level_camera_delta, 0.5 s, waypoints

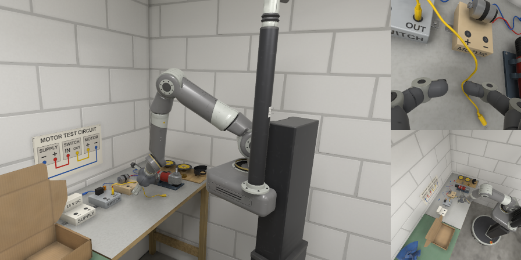R -278 618 1285, -38 75 53, 43 -37 83, 22, tips 0 -24 157, 30 125 157, 0 21 160, -30 122 159. Base. Camera 1561, 1 22 98, 100 -3 0

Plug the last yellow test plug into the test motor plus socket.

R567507538474459448501t500500500i500500500m500500500r500503497 B500500500
